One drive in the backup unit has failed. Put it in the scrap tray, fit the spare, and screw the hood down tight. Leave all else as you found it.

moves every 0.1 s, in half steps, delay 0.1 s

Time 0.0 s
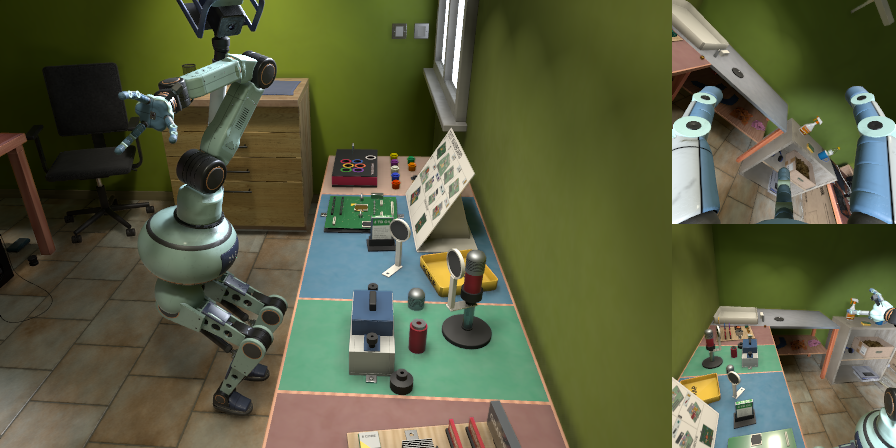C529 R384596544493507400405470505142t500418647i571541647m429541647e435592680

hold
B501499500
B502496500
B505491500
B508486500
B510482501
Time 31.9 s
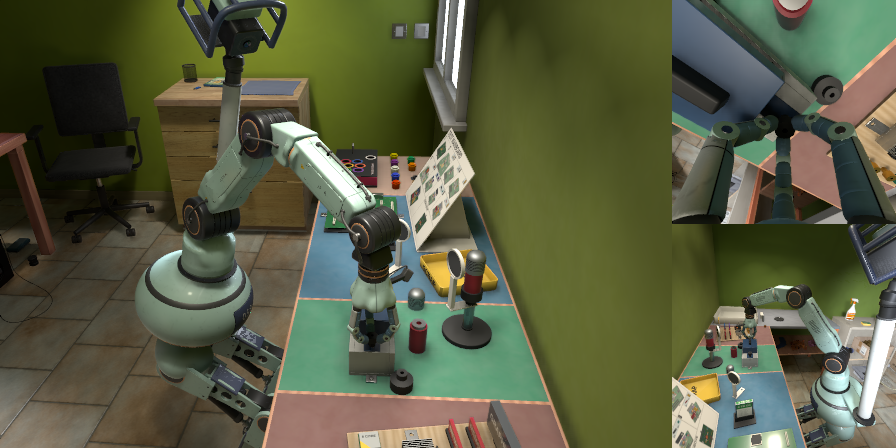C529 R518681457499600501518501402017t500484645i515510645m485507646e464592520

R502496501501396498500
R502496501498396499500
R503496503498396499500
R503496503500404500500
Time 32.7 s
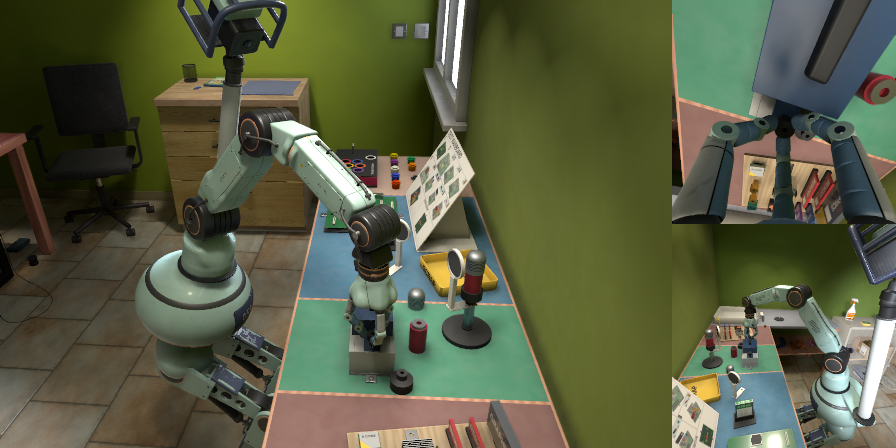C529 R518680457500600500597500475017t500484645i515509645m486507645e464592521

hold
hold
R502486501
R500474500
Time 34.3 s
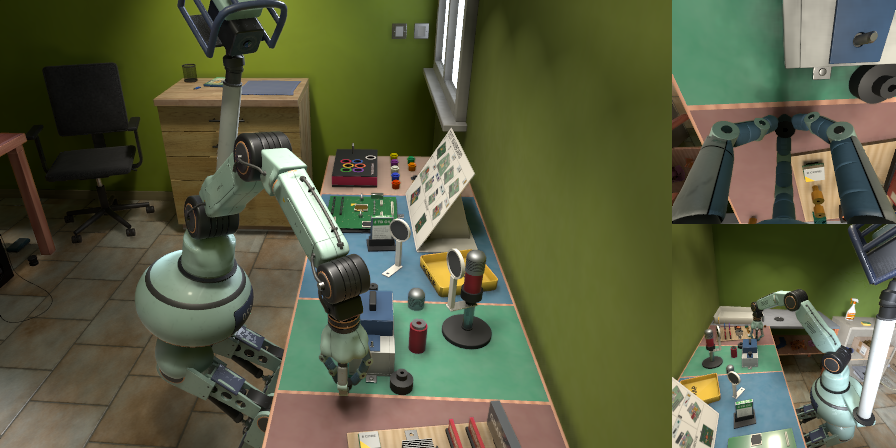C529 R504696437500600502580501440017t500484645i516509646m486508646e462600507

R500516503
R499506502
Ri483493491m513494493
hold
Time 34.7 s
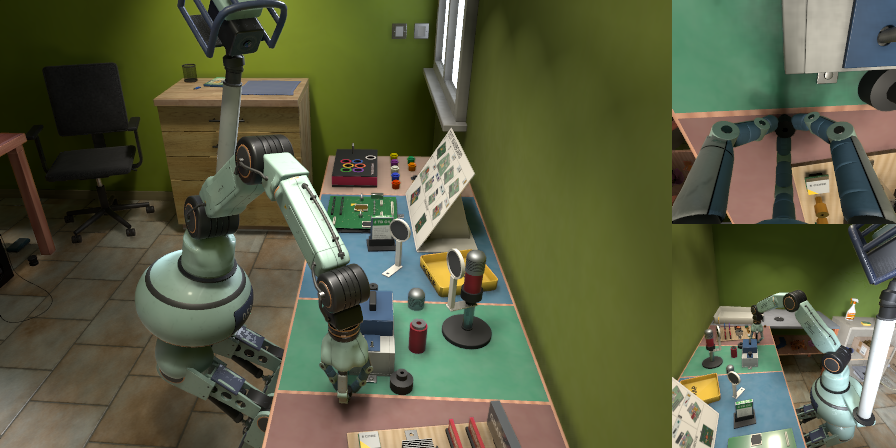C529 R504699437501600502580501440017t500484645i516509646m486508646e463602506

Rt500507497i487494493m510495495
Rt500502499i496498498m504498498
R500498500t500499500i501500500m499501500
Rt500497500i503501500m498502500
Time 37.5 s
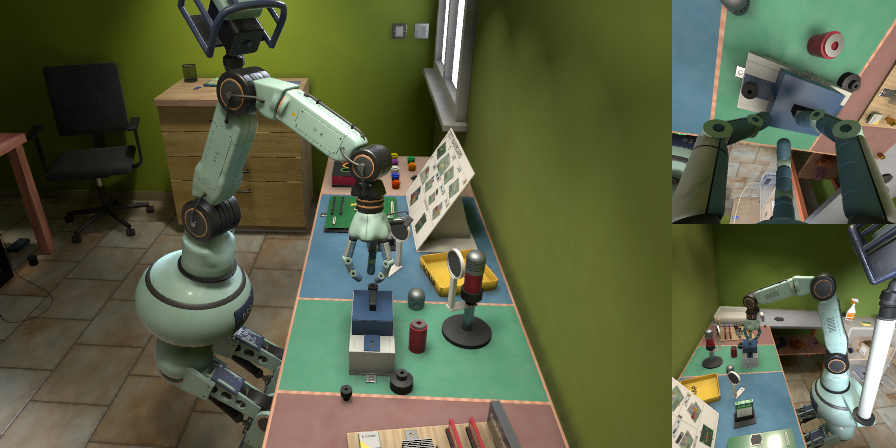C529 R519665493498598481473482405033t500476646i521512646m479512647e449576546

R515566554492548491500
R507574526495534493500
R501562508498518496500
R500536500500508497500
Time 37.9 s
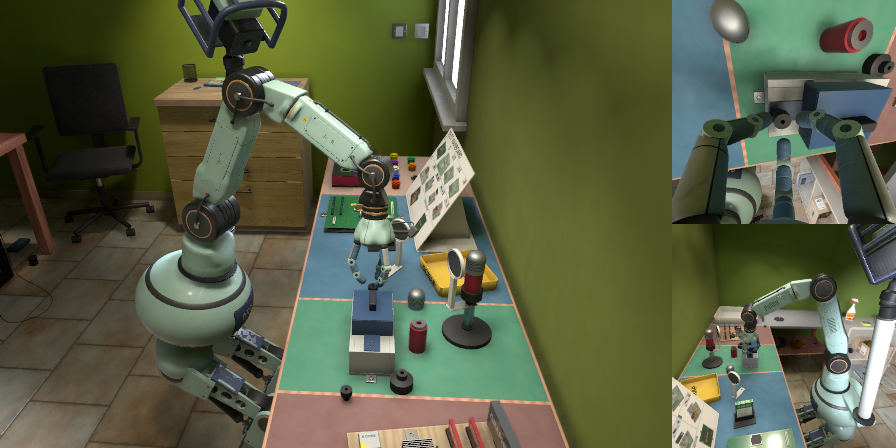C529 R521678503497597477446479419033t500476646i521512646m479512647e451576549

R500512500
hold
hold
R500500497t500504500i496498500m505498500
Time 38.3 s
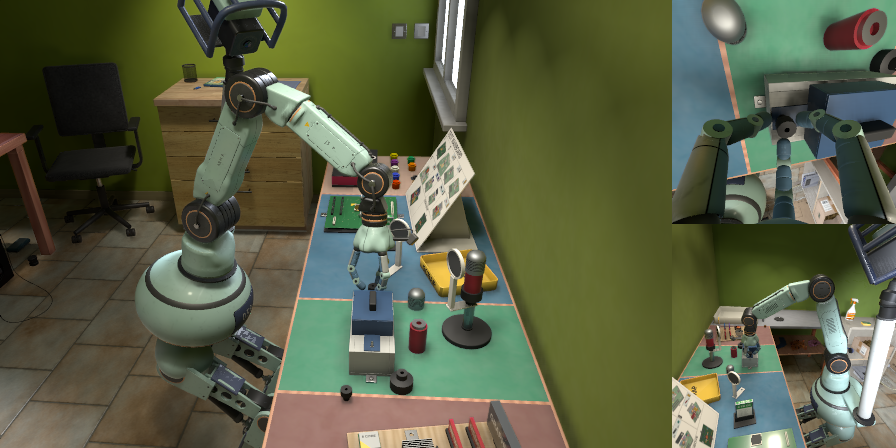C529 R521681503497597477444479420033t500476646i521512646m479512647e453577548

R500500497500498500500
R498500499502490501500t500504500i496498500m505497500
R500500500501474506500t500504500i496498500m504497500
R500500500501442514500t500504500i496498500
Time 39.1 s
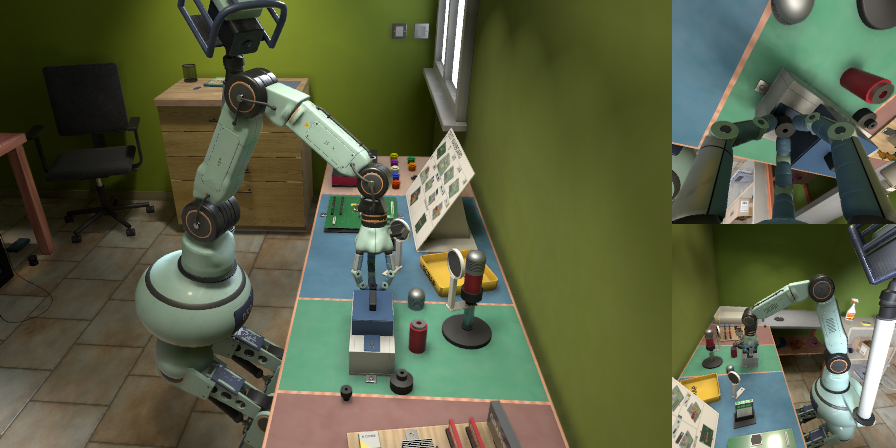C529 R521681502498597477512477403019t500483645i515510646m485508647e453577548

R500498503502396525500t500515492i480486487
R500498503501398524500
R499498502501398524500i483485489
R499498502502398525500m525489484
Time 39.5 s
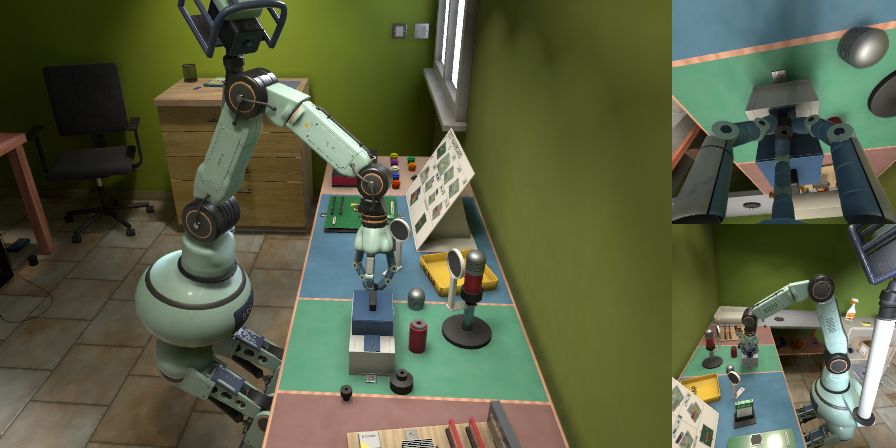C529 R522681502498597477579487440017t500484645i512511644m484507647e453577548

R499498502502396525500
R497498503500396526500i485485490
R497498503500396526500
R499498502500398526500t500516491i486486491
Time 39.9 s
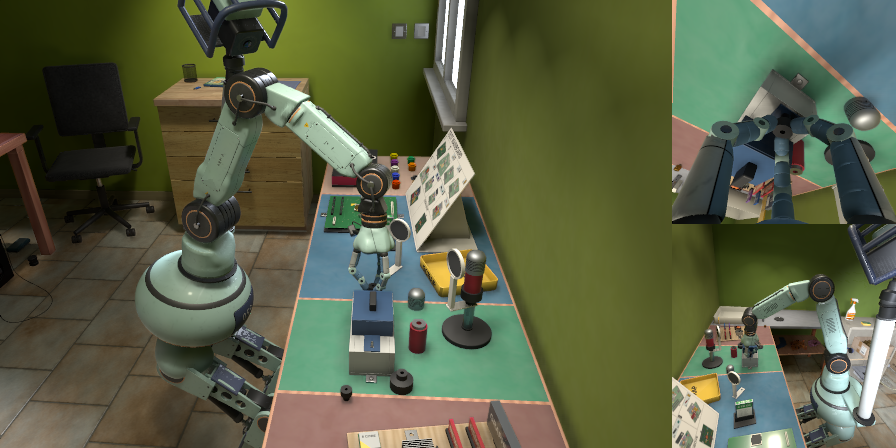C529 R522681502498597477599505513017t500483645i511510644m484506646e453577548

R499496502500396526500
R497496500501396527500i487486492m526491484
R497496500501398527500
R497496500500396526500
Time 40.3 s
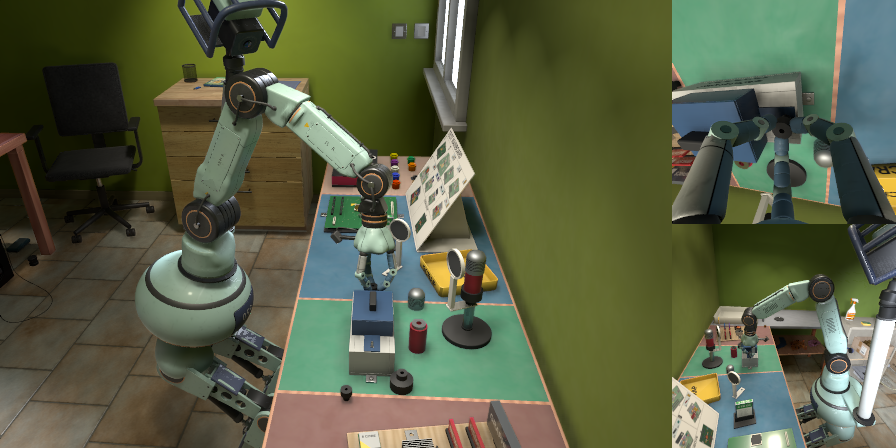C529 R522681502498597478559519578017t500482646i512509644m485505646e453577548

R497496500501396524500t499518490m524491486
R497496500501396524500
R497498500498398524500t499519489i485489491m522491487
R497498500498396524500
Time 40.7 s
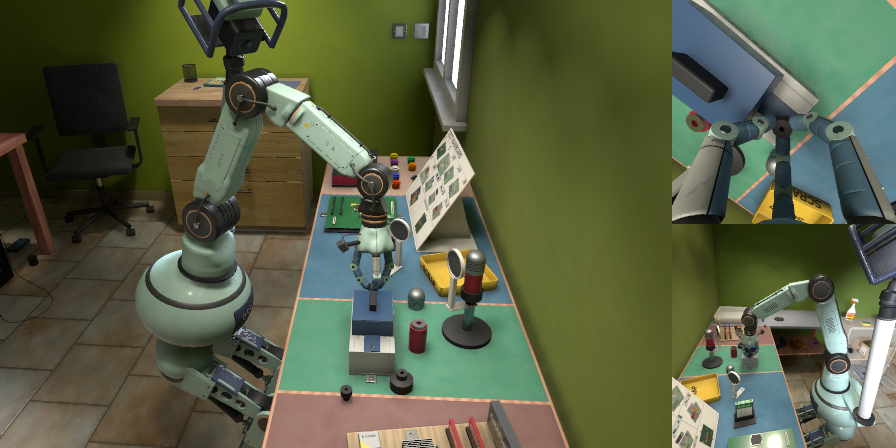C529 R522681503498598478484521596017t500481646i515507645m487506644e453577548

R498496499500396526500i483490490m520490488
R498496499501396524500m518490489
R498496499501404521500
R498496499500440513500i480490488m517489490
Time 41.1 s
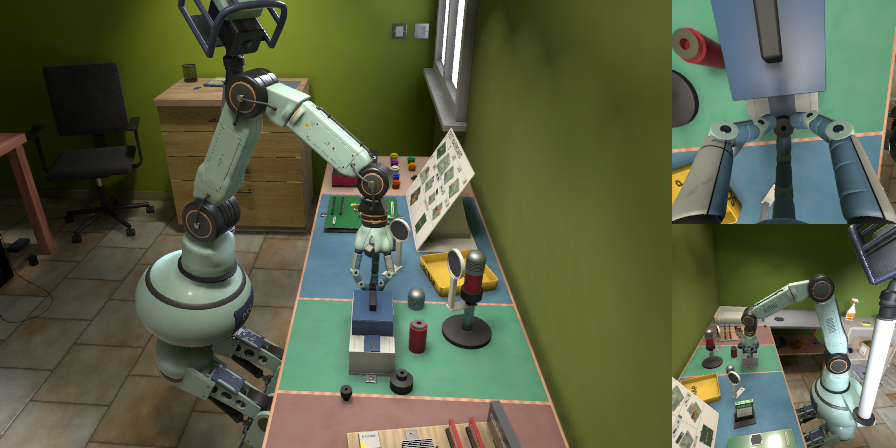C529 R521681503498598478419511557017t500482646i517506646m488507644e453577548

hold
R500498497497496500500
Ri479490488m517489490
hold
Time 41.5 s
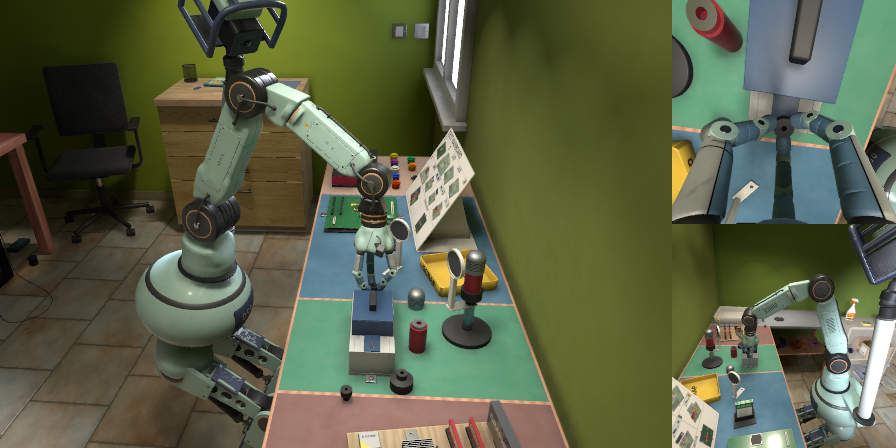C529 R521681503498597477409507541017t500483645i516507646m488506644e453577548

Rt500514493i484492491m513492493
R501496498t500505498i494497497m505497498
R501494498498504499500t500499500i501500500m499500500
R500492500498514496500t500497500i503501500m498501500
R500488500498530493500t500495500i504502500m496502500
R500490500499560486500
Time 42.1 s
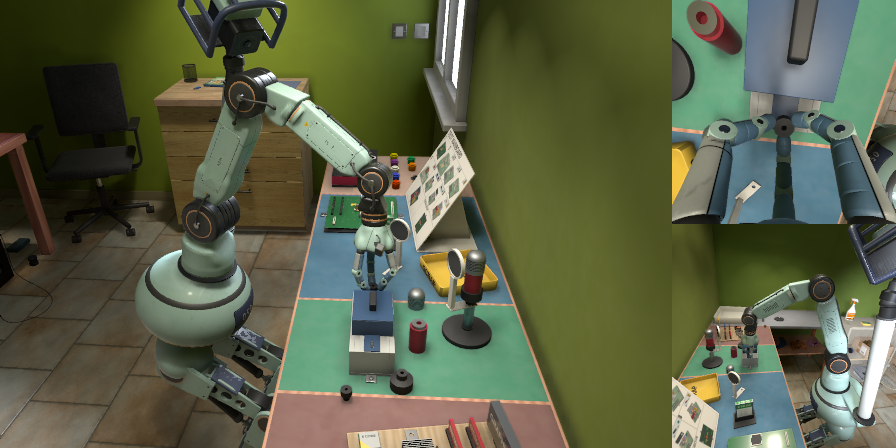C529 R521680503498597477411509545022t500480646i518508647m485508645e453577548

R502492501499588479500t500498500i503502500m497502500
R500494500499600476500t500499500i502503500m496502501
R500498500499604476500t500498500i501503500m496503501
R500500500499604476500m497502502
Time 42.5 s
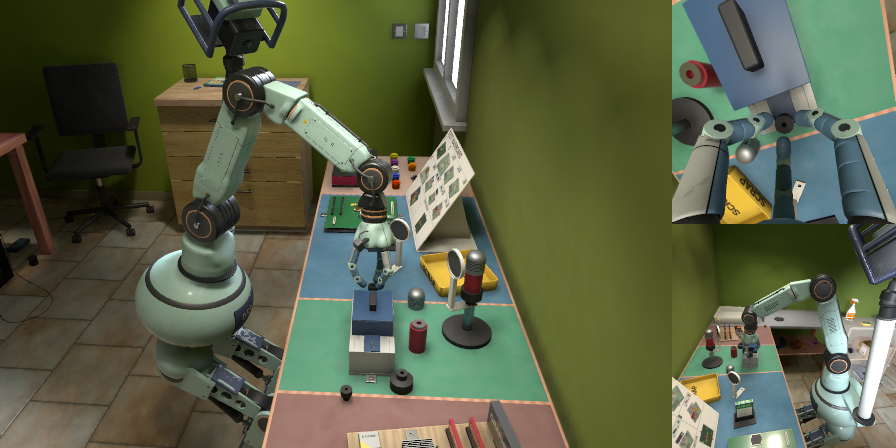C529 R522678503498597477452519586029t500477646i522510646m482510645e452576548

R500500500499602476500m498502501
R499500502499602476500t500499501i500501500
R499500502499604476500
R500500500499604476500
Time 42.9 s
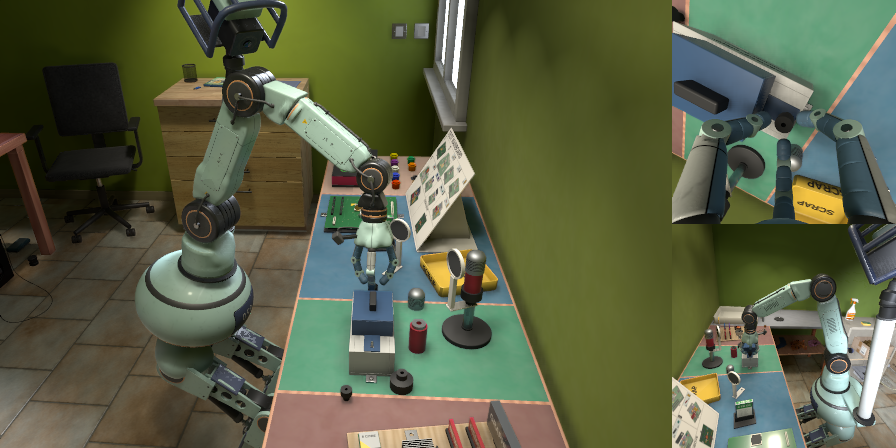C529 R522678503498597477528523593034t500475646i522512647m479512646e452576548

R501500498499602476500
R500500500499602476500
R500500500499604476500
R500500500499604476500
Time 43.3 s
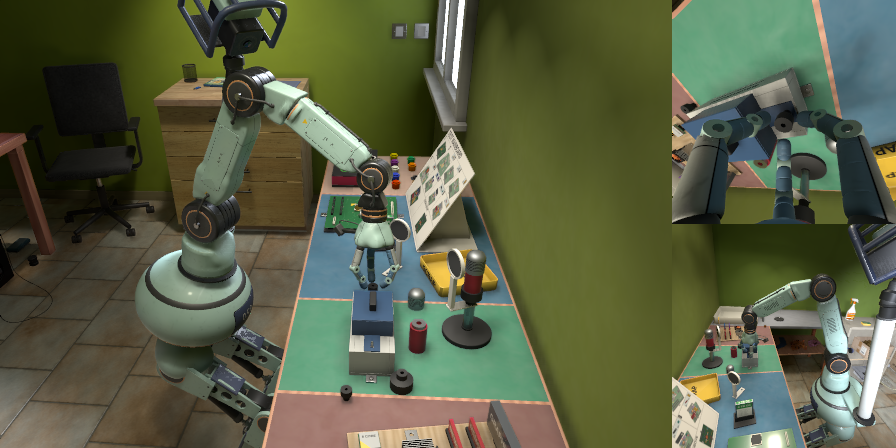C529 R522678503498597477588513545035t500474647i522513647m479512646e452576548

R500500500499602476500
R500500500499602476500
R500500500499602476500
R500500500499604476500
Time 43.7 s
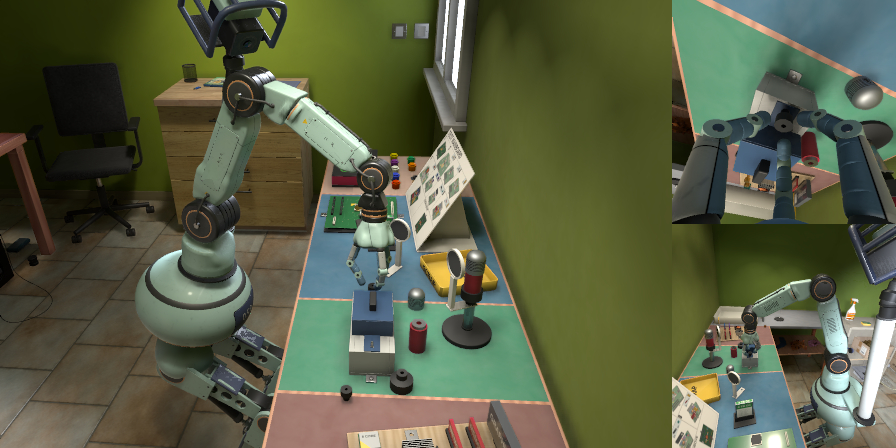C529 R522678503498597477596495471035t500474647i522513647m479512646e452576548

R500500500499604476500
R500500500498604475500
R500502500498604475500
R500504500499602476500
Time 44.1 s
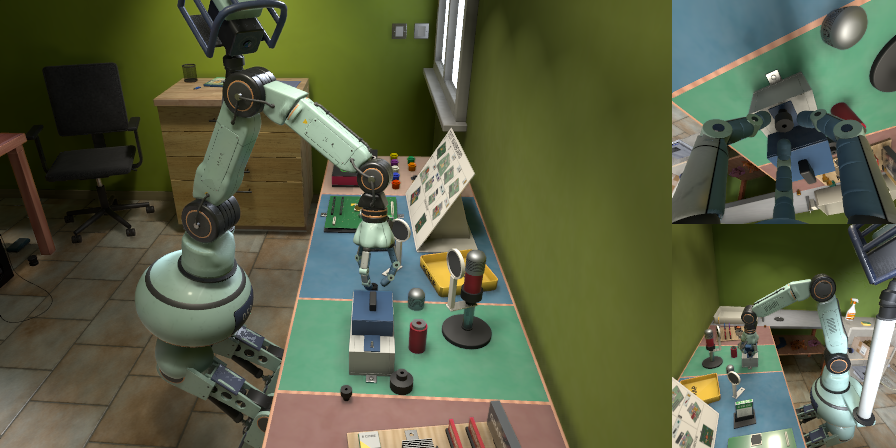C529 R522678503498597477546480413035t500474647i522513647m479512646e452576548

R500506500499604476500
R500508500499604476500
R500508500498596477500
R498504499499558486500
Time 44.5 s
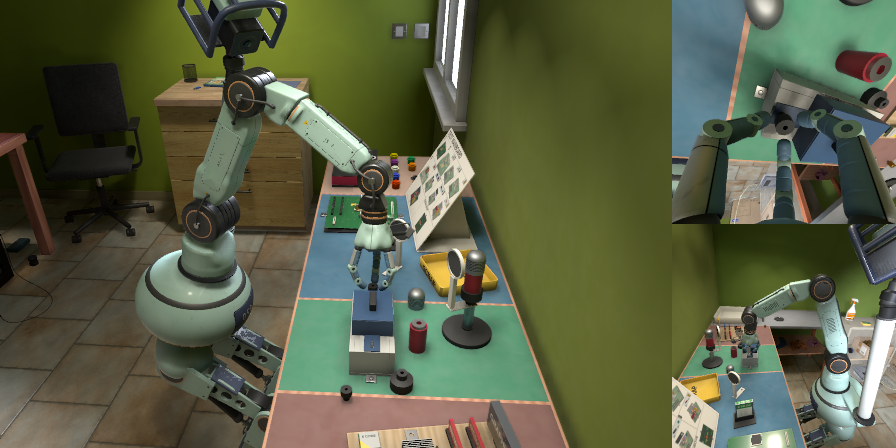C529 R522680503498597477468478408035t500474647i522513647m479512646e453577548

R500500500499522494500
R500500500
hold
Rt500506500i496498500m503498501
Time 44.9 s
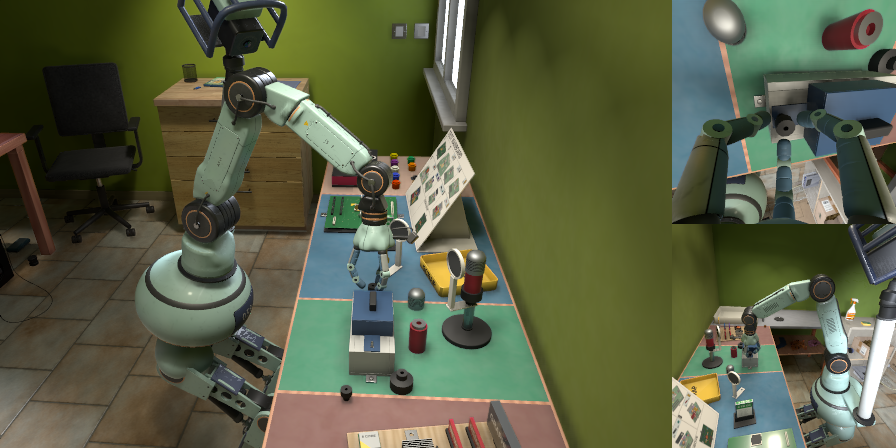C529 R521680503498597477444480420035t500474647i522513647m479512646e453577548

R501502498
R500506497500496500500t500506500i496498500m504498500
R498506499500488503500t500504500i496497500m505497500
R500502500501474506500t500502499i498499499m503498499
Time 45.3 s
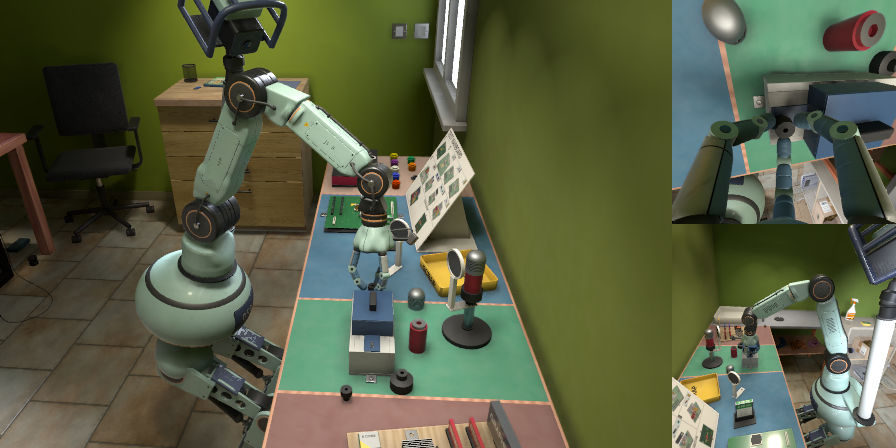C529 R521681502498597477446480419025t500481647i518511647m482511647e453577548

R500500500500444513500t500506497i493496496m507496496
R500500500501414521500t500510495i488493493m512493493
R500498500501400524500i489493495
R500498500502396525500t500509496i489493494m512494494
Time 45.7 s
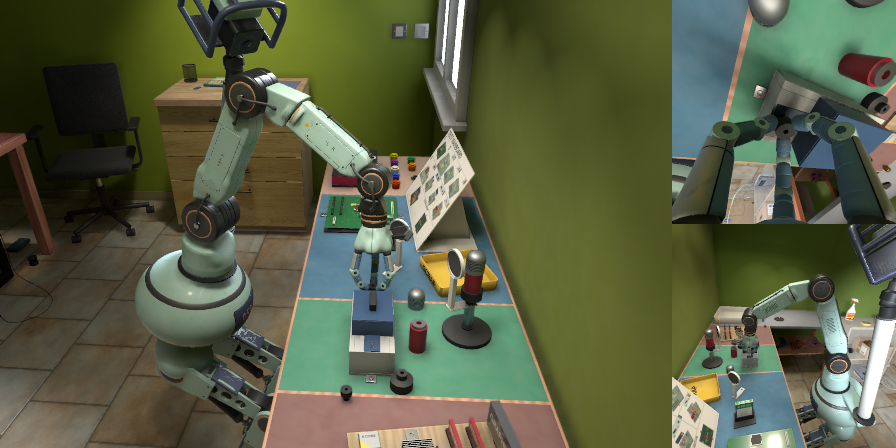C529 R521681502498597477492477403018t500484646i515510645m485508646e453577548

R500498500502396525500t500510496i488492494m514494493
R502498501501396524500t500511495i488491493m516493492
R502498501501396524500
R500498500501396524500i490491494m517494491
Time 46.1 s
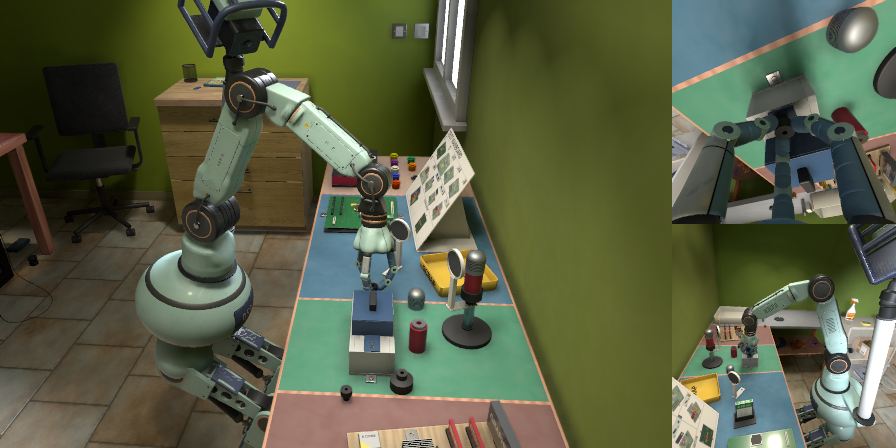C529 R521681502498597477565484426018t500484646i513510644m484507646e453577548

R500498500501396524500
R500498503501398524500
R500498503501396527500
R500498503500396526500i492492496m518495490
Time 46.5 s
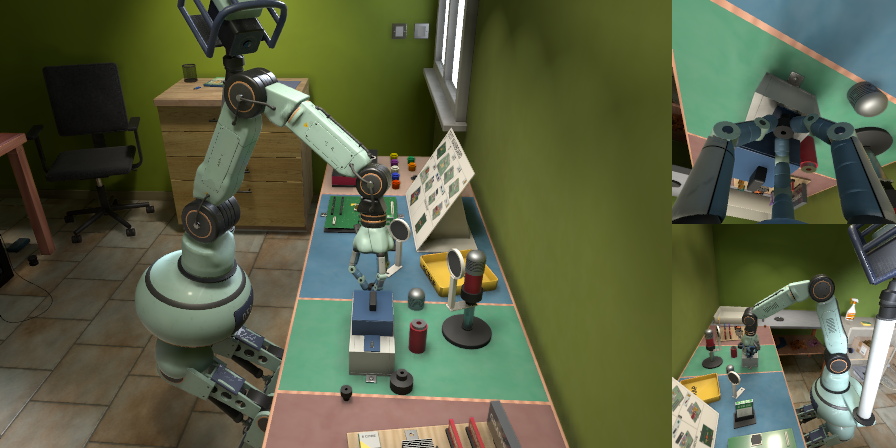C529 R521681502498597477600500494017t500483646i513509643m483507646e453577548

R500498503500396526500
R499496502500396526500
R500498503501398524500t500513493i492493497m518497491
R499498502502396525500
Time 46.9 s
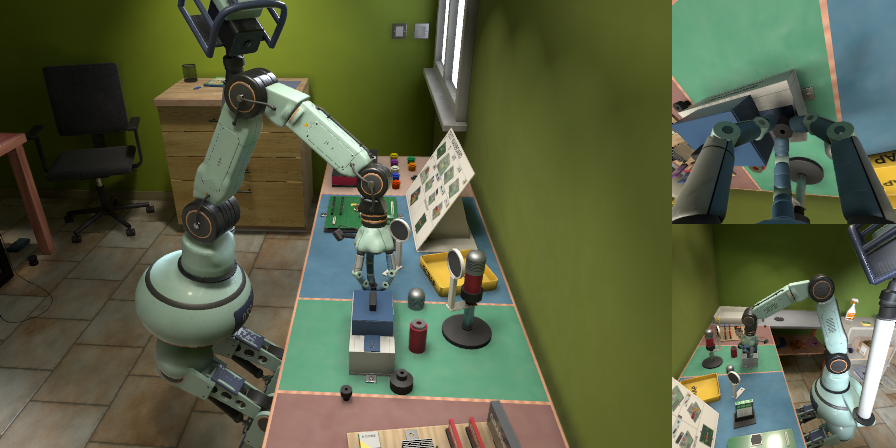C529 R522681502498597477574517565017t500482647i514507643m484506645e453577548

R499496502500396526500i492495497m516498493
R500498503500396526500
R497498503500394526500
R499498502500396526500t499514492i489495496m514497494
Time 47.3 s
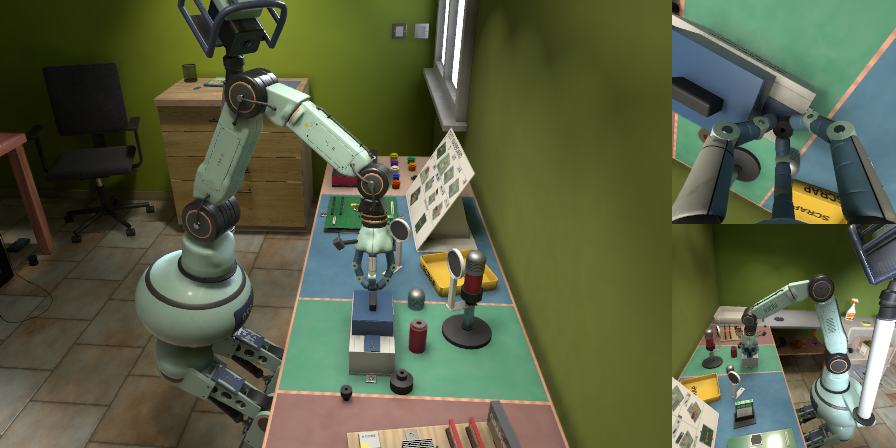C529 R522681502498597478504522597017t500482647i515507644m486506644e453577548

R499498502500396526500
R499498502501396524500
R497498503501396524500i487494494m511496495
R496498502499404523500
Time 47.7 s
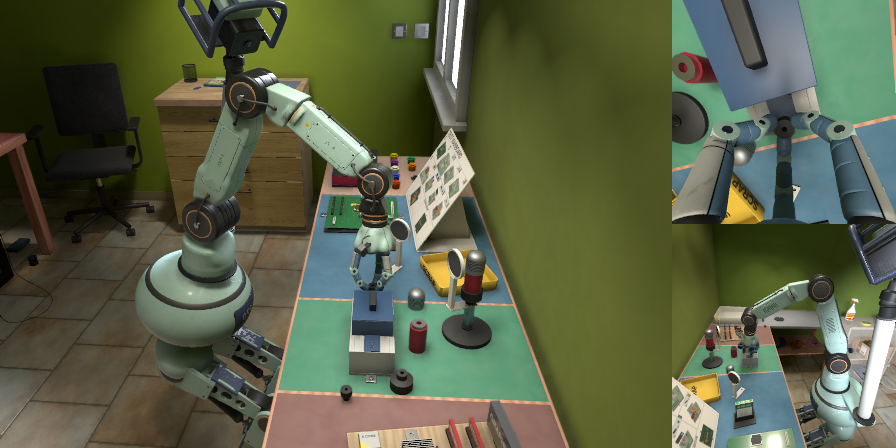C529 R522681502498597478431515571017t500483646i517507646m488507644e453577548

R497498500499440514500
Ri485494493m510496496
hold
hold
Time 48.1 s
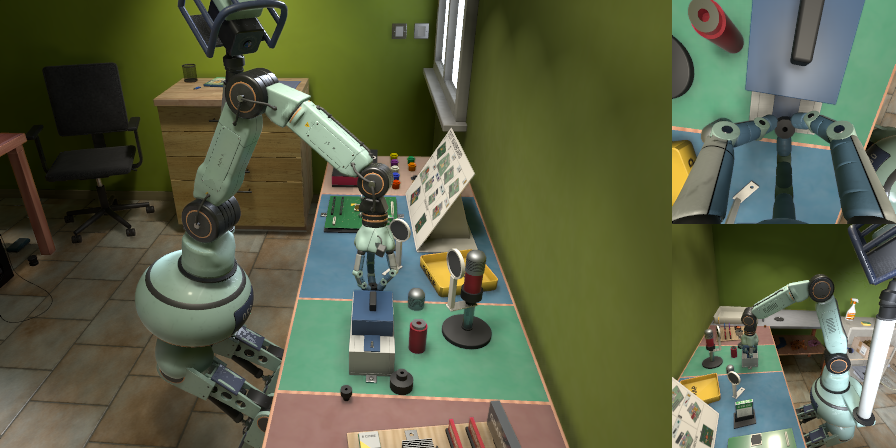C529 R522681502498597477409507541017t500483646i517508646m487507644e453577548

R499496502t500507497i492497496m505498498
R499494502t500499500i500499500m501500500
R499492502498514496500t500498500i502501500m498501500
R499490502499530492500t500496500i503502500m497502500
R500488500499560486500t500494499i504503499m494503500
R500490500498588480500t500495500i503503500m494503502
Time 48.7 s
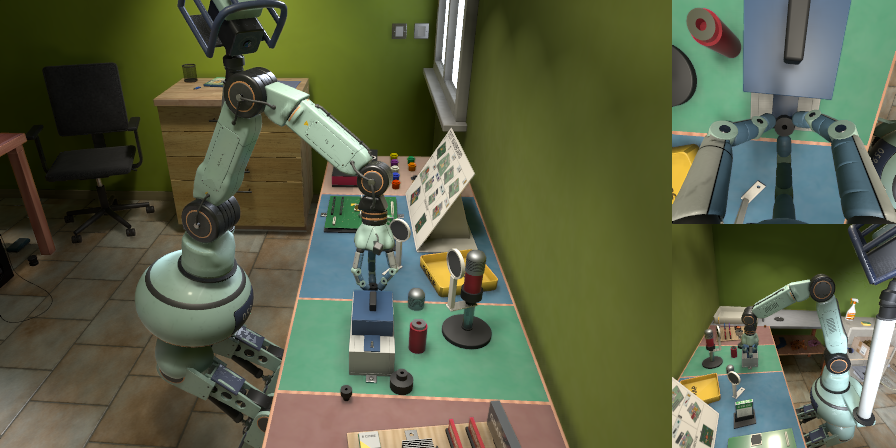C529 R522680503498597477414510550023t500480646i519509647m485508644e452577548

R499496502499602476500i502503500m495503502
R500498500499602476500
R500500500499602476500m498501501
R500500500499602476500
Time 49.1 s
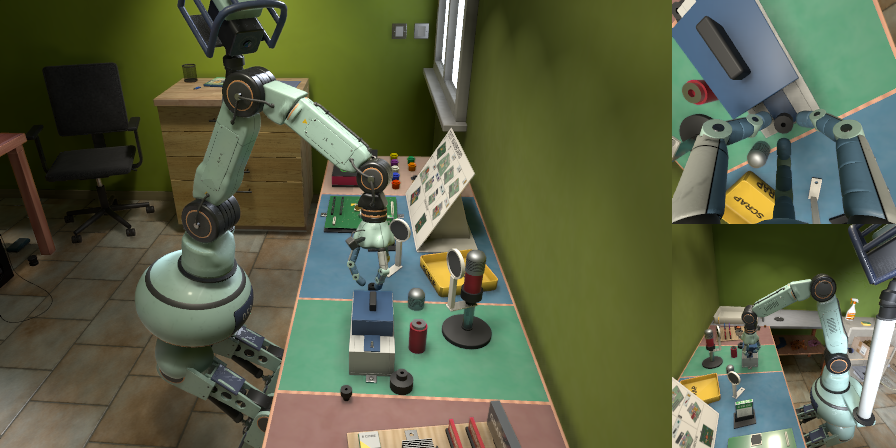C529 R522678503498597477470521593033t500475646i522512646m479512646e452576548

R500500500499602476500
R500500500499604476500
R500502500499604476500
R500500500499602476500
